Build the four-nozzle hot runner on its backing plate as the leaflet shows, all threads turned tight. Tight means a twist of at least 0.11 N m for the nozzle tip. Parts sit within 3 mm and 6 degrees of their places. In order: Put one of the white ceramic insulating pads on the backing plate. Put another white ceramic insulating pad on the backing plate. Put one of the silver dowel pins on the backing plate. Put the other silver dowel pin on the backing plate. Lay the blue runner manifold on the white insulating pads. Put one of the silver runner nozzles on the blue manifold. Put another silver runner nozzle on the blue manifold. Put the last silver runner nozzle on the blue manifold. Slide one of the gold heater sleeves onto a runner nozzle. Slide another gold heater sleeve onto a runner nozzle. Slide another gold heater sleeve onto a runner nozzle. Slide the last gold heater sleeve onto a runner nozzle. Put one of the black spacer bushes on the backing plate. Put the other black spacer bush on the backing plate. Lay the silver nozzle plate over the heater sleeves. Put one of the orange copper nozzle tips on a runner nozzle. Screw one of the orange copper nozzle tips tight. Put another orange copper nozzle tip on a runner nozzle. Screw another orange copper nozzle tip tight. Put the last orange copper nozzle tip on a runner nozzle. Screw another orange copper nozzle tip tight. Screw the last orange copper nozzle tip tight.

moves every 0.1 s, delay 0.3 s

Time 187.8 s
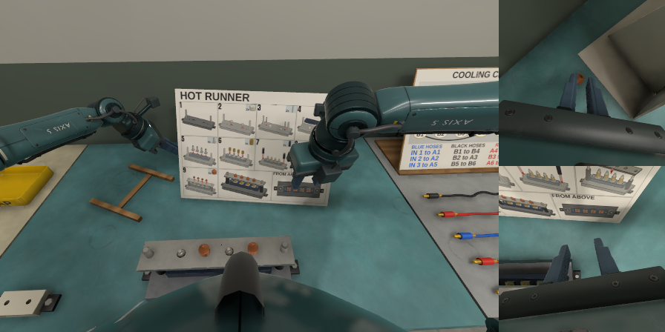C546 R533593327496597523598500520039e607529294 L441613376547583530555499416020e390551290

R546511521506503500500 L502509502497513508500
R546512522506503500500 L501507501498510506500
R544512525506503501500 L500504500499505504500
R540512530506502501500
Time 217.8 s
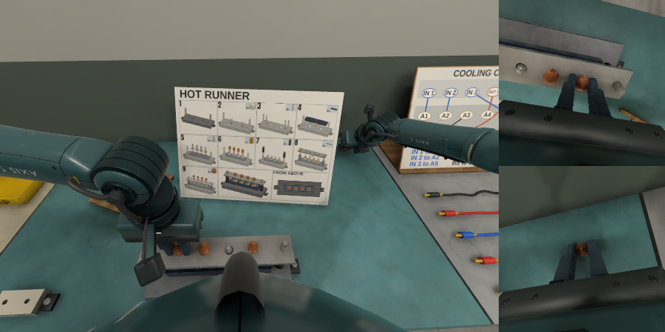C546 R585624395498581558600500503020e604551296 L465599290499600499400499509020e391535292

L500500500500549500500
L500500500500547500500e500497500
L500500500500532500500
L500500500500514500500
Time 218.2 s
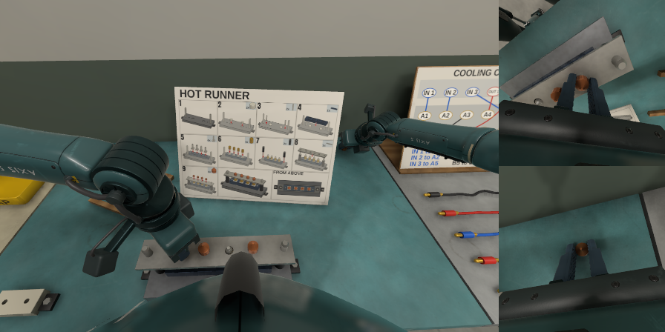C546 R585623395498581558600500503020e604551296 L465599290500600500439500579020e391534292

hold
hold
L500500500500500500510
L500500500500500500509
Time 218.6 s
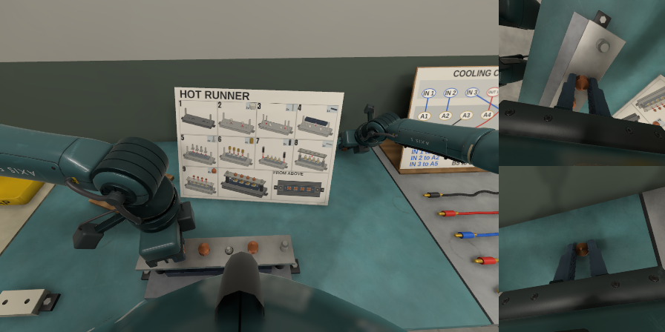C546 R585624395498581558600500503020e604551296 L465600290500600500474500596020e391534292

hold
hold
L500500500500498500500
L500500500500482500500
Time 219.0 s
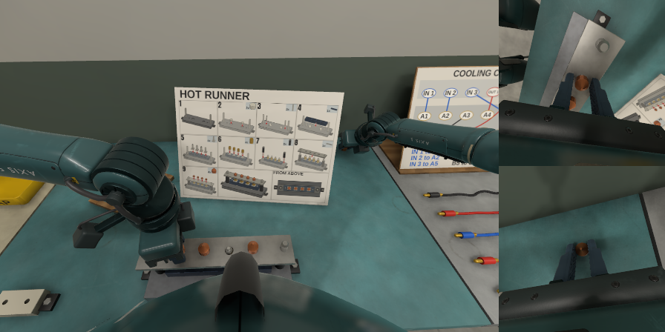C546 R585624395498581558600500503020e604551296 L465600290500600500474500596029e391534292

L500500500500462500500
L500500500500451500500
L500500500500448500500e500499500
L500500500500447500500
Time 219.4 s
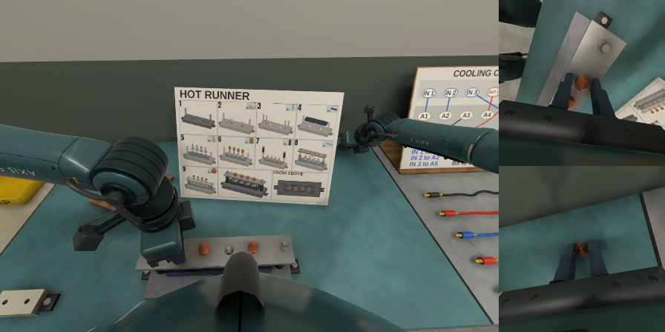C546 R585624395498581558600500503020e604551296 L465600290500600500456500590029e391534292

L500500500500447500500
L500500500500448500500
L500500500500448500500
L500500500500447500500e499499500
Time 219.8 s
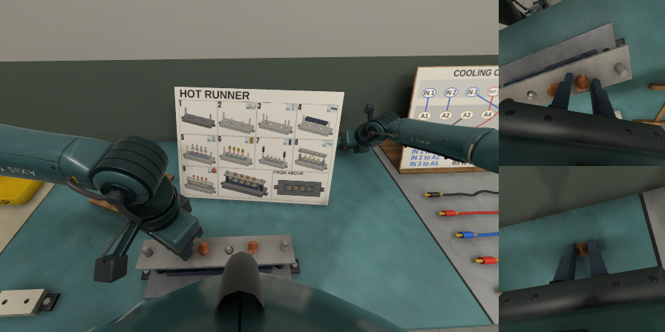C546 R585623395498581558600500503020e604551296 L465599290500600500409500542029e391534292

L500500500500448500500
L500500500500448500500
L500500500500448500500
L500500500500448500500e501498500
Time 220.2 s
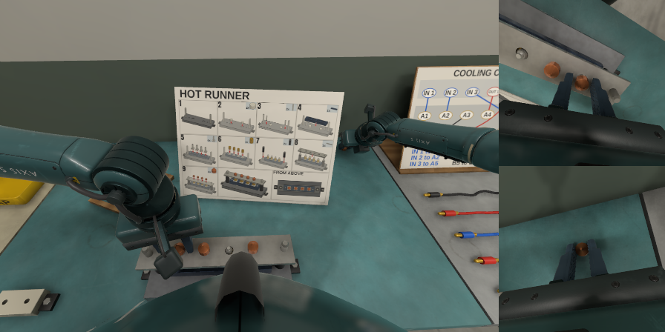C546 R585624395498581558600500503020e603551296 L465600290500600499410499456029e391536292

L500500500500447500500
L500500500500448500500
L500500500500448500500
L500500500500447500500
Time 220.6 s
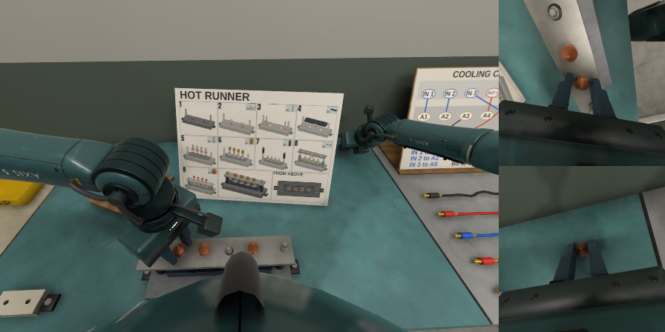C546 R585625395498581558600500503020e603552296 L465600290500600499467499406029e391536292

L500500500500447500500e499500499
L500500500500448500500
L500499500500448500500
L500499500500448500500
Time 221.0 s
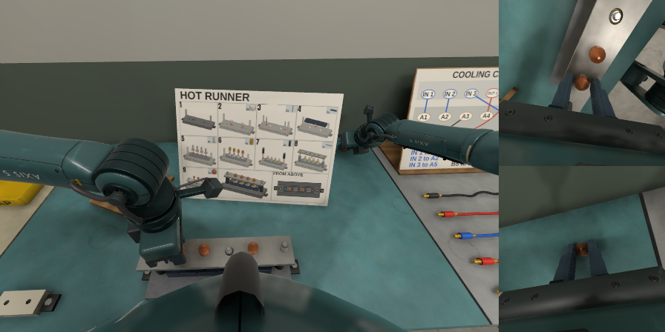C546 R585624395498581558600500503020e603552296 L465600290500600499544499410029e391537292

L500501499500448501500
L500501500500448501500e502499502
L500500500500448500500
L500500500500448500500
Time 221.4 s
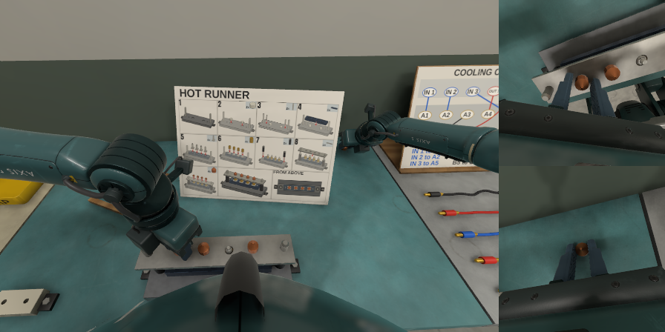C546 R585623395498581558600500503020e604551296 L465599290500600499594499467029e391537292

L500500500500448500500
L500500501501447500500e500498500
L500500500500449500500
L500499500500466500500
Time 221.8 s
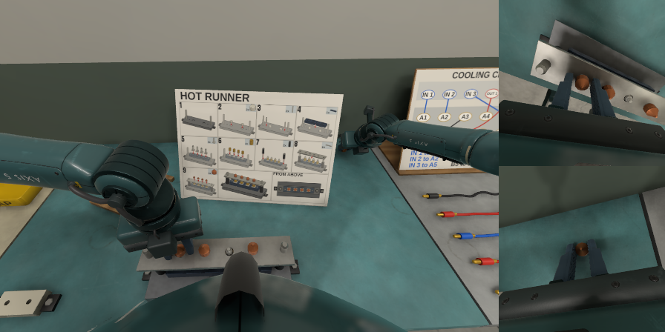C546 R585625395498581558600500503020e603552296 L465601290500600499590500543029e391539292

L500500500500486500500
hold
L500500500500500500471
L500500500
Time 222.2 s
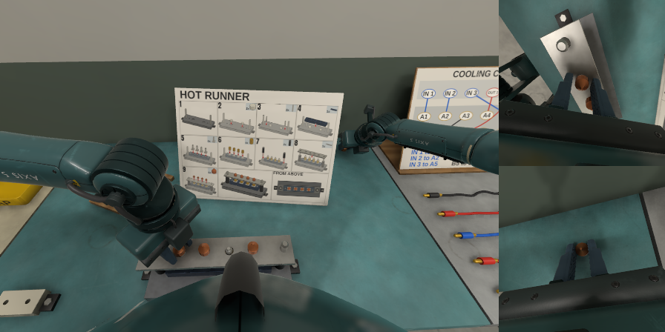C546 R585624395498581558600500503020e603551296 L465600290500600500550500587029e391538292

hold
hold
L500500500500502500500
L500500500500518500500
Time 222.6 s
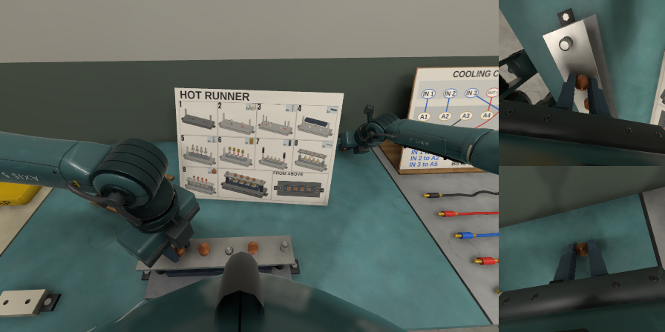C546 R585624395498581558600500503020e603551296 L465600290500600500549500587020e391539292

L500500500500538500500
L500500500500549500500
L500500500500552500500e501496500
L500500500500552500500
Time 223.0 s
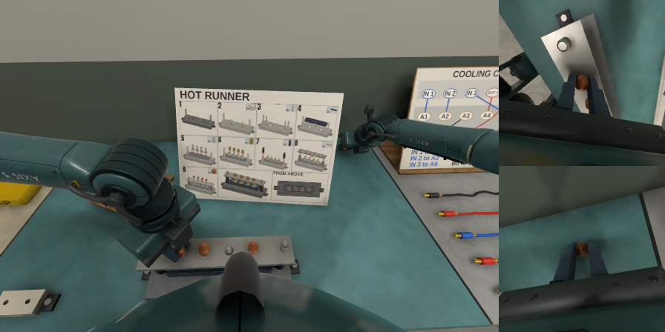C546 R585624395498581558600500503020e603551296 L465600290500600500564500576020e391539292

L500500500500552500500
L500500499500552500500
L500500499500553500500
L500500500500553500500e500496500
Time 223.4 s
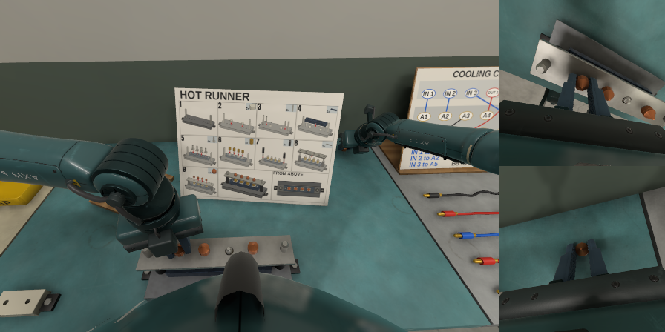C546 R585624395498581558600500503020e603551296 L465600290500600500600500510020e391538292

L500500500500552500500
L500500500500552500500
L500500500500552500500
L500500500500553500500
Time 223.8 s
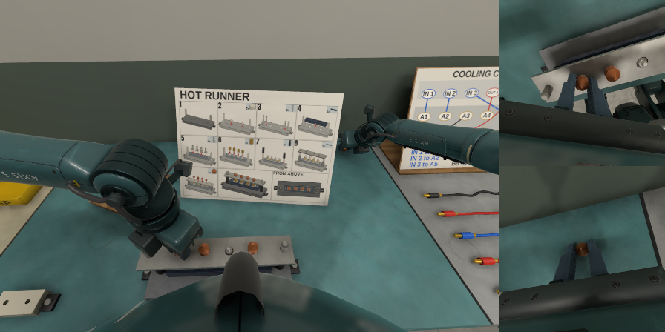C546 R585624395498581558600500503020e603551296 L465600290500600500577500436020e391537292

L500500500500552500500e500496500
L500500500500552500500
L500500500500553500500
L500500500500552500500
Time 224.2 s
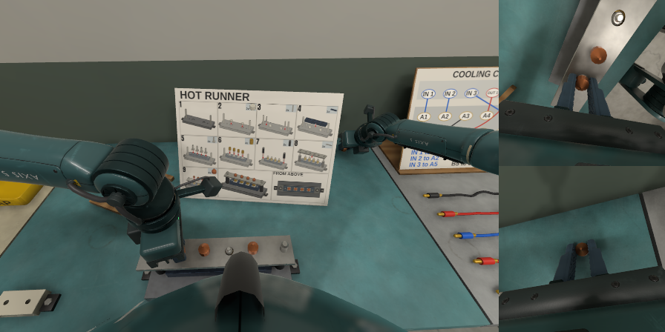C546 R585624395498581558600500503020e603552296 L465600290500600500509499400020e391537292

L500500500500552500500e502496501
L500500500500552500500
L500500500500552500500
L500500500500553500500
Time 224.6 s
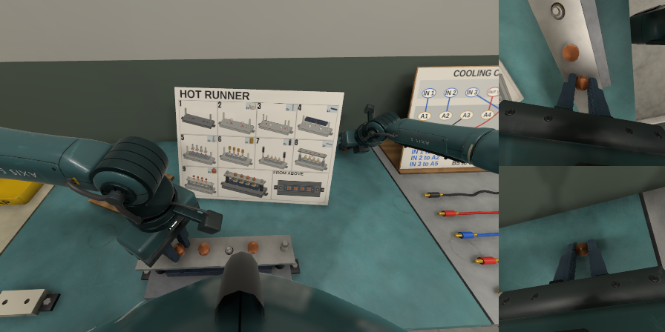C546 R585624395498581558600500503020e603551296 L465600290500600499436499423020e391536292

L500500500500553500500
L500500500500552500500
L500500500500552500500e500496500
L500500500500552500500
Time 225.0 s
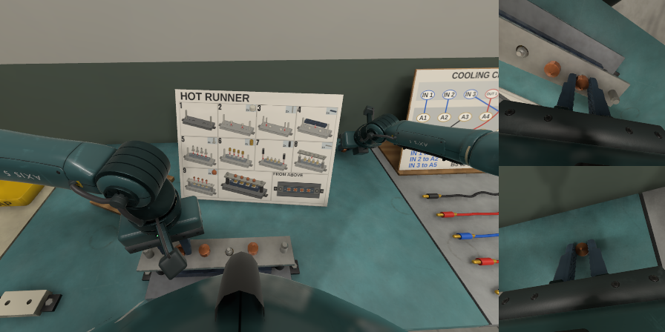C546 R585625395498581558600500503020e603552296 L465601290500600499400500491020e391537292

L500500500500553500500
L500500500500553500500
L500500500500551500500e500497500
L500500500500534500500
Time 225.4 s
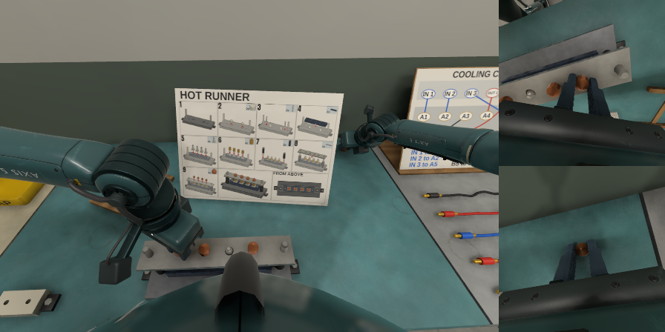C546 R585624395498581558600500503020e603551296 L465600290500600500423500564020e391535292

L500500500500514500500
hold
hold
L500500500500500500510
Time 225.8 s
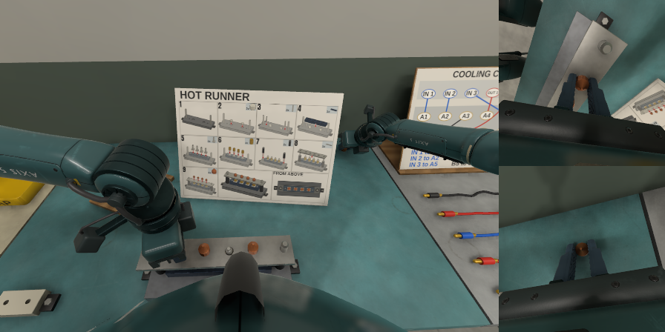C546 R585624395498581558600500503020e603551296 L465600290500600500472500596020e391534292

hold
hold
hold
L500500500500498500500
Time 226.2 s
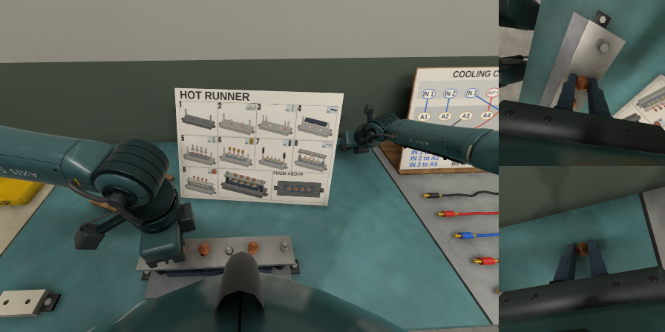C546 R585624395498581558600500503020e603551296 L465600290500600500473500596027e391534292

L500500500500482500500
L500500500500461500500
L500500500500450500500
L500500500500449500500e500499500
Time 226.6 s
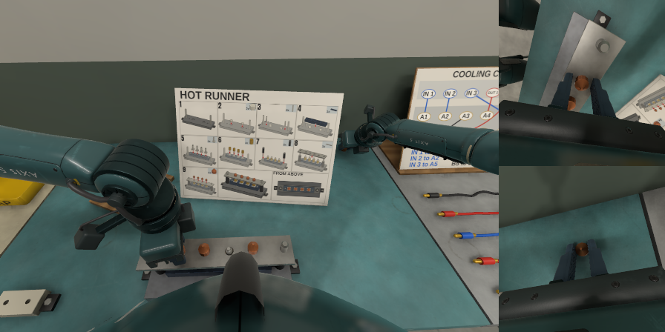C546 R585624395498581558600500503020e603551296 L465600290500600500472500596030e391534292

L500500500500448500500
L500500500500448500500
L500500500500448500500
L500500500500447500500e500499500
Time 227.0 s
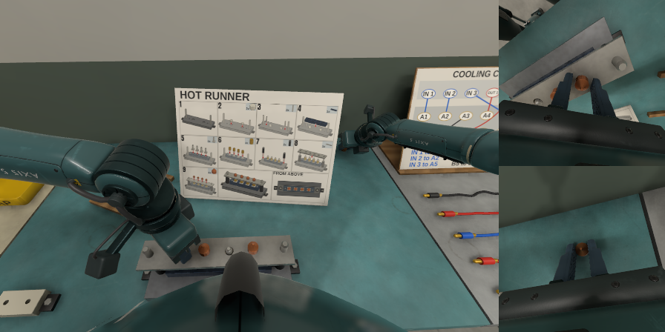C546 R585624395498581558600500503020e603551296 L465600290500600500414500551030e391535292

L500500500500447500500
L500500500500448500500
L500500500500448500500
L500500500500448500500e501499500
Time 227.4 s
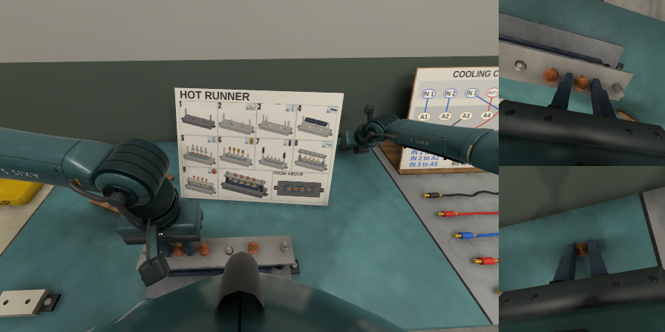C546 R585624395498581558600500503020e603551296 L465600290500600499403499474030e391536292

L500500500500448500500
L500500500500448500500
L500500500500447500500
L500500500500447500500
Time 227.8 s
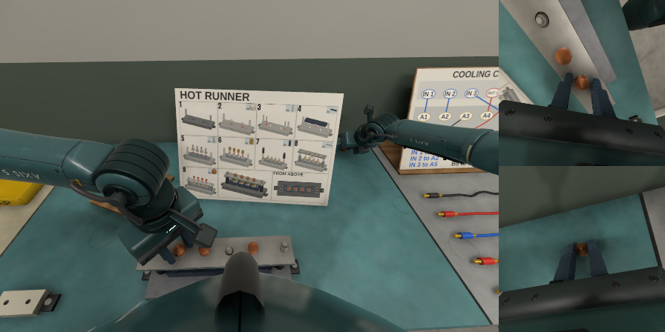C546 R585624395498581558600500503020e603551296 L465600290500600499449499414030e391536292

L500500500500447500500e501499500
L500500500500448500500
L500500500500448500500
L500500500500448500500
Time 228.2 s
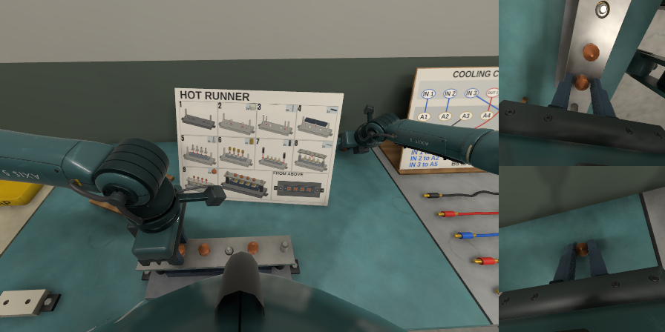C546 R585624395498581558600500503020e603551296 L465600290500600499516499401030e391537292

L500500500500448500500e500500499
L500500500500448500500
L500499499500448500500
L500499500500448500500
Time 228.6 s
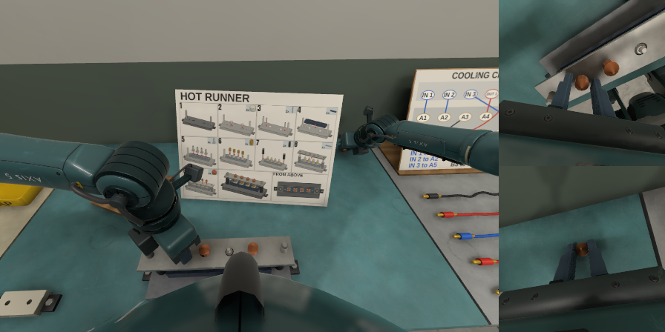C546 R585625395498581558600500503020e603552296 L465601290501600499586499450030e390538292

L500501500500448501500
L500500500500447501500
L500500500500448500500e500501501
L500500500500450500500
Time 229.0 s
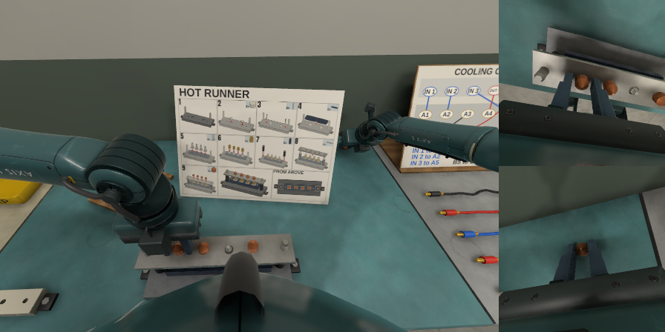C546 R585623395498581558600500503020e604551296 L465599290500600500597500525030e391537292

L500501500500465500500
L500501500500486500500
hold
L500499500500500500470
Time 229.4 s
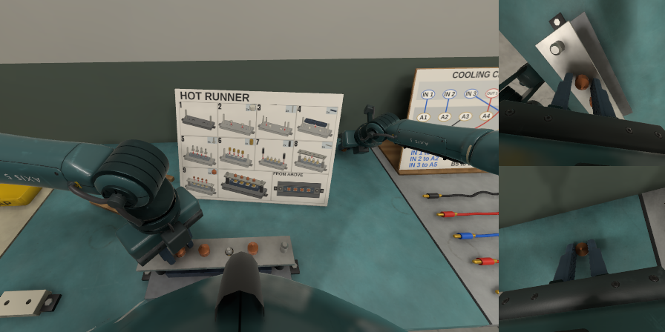C546 R585625395498581558600500503020e603552296 L465601290500600500554500584030e391540292

L500500500
hold
hold
L500500500500502500500
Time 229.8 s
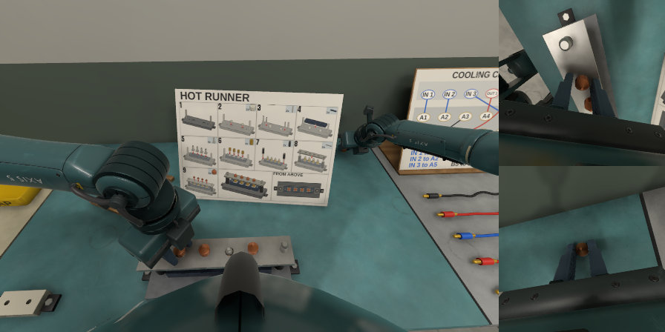C546 R585625395498581558600500503020e603552296 L465601290500600500549500587021e391540292

L500500500500518500500
R500500500e500500501 L500500500500538500500e500496500
Re501501499 L500500500500549500500
L500500500500552500500
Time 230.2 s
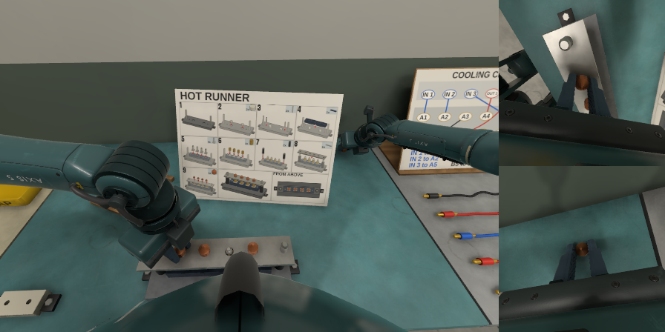C546 R585625395498581558600500503020e603552296 L465601290500600500553500585020e391540292

L500500500500552500500
L500500500500553500500e500497500
L500500500500553500500
L500501500500552500500
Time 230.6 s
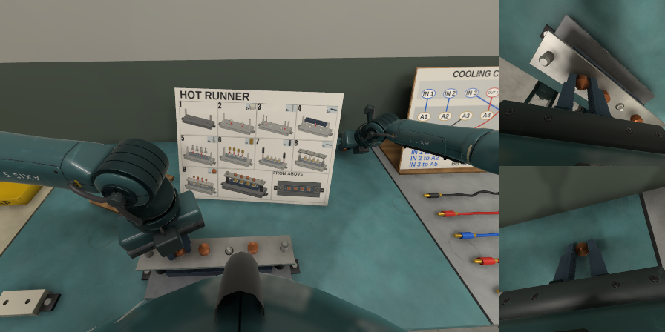C546 R585624395498581558600500503020e603551296 L465600290500600500596500529020e391539292

L500501500500552500500
L500501500500553500500e500498500
L500501500499553500500
L500501500499552500500
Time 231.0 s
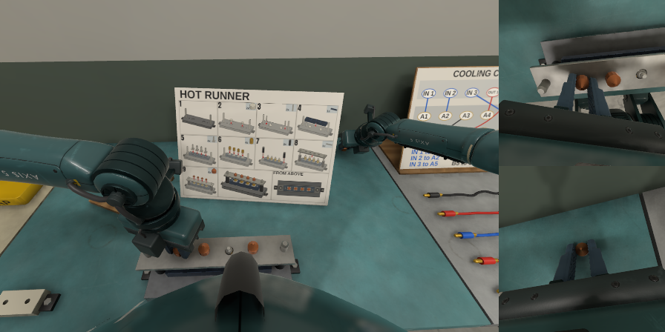C546 R585624395498581558600500503020e603551296 L465600290500600500588500453020e391538292

L500501500500552500500e499498500
L500501500500553500500
L500501500500552500500
L500501500499552500500e499497500
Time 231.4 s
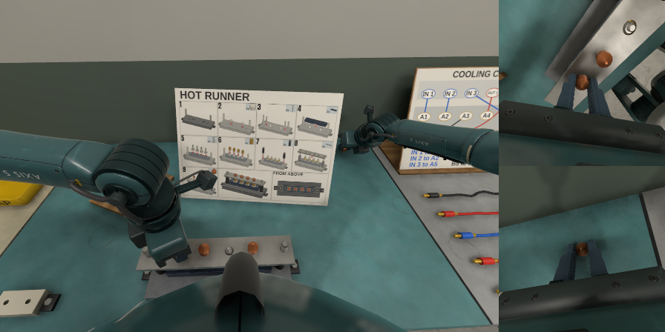C546 R585624395498581558600500503020e603551296 L465600290500600499538499408020e391537292

L500501500499552500500
L500501499500553500500
L500501499500552500500e501498501
L500501500500552500500
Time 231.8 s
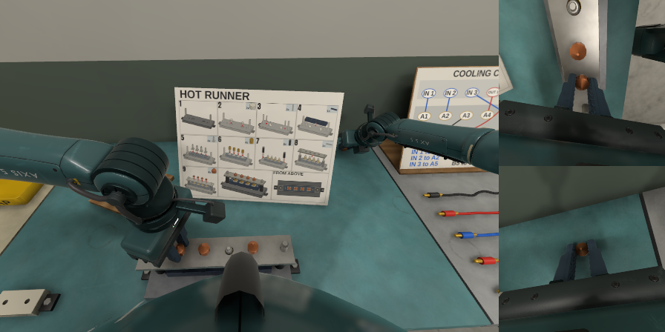C546 R585623395498581558600500503020e604551296 L465599290500600499453499412020e391535292

L500501500499553500500
L500501500499553500500
L500501500500552500500e500497500
L500501500500552500500
